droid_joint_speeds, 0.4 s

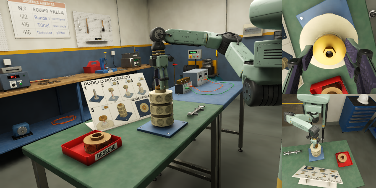R joints 48 117 -75 101 -60 98 161, 672 75 1033, 0 0 -100, -98 20 0, 56. Torso joints 619. Base. Camera -29 759 1213, 77 -60 -22, -63 -77 -8

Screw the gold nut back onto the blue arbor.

[-0.09, -0.28, 0.20, 0.01, -0.22, 0.25, -1.92, 0.40, 0.000, 0.000, 0.000, 0.000]
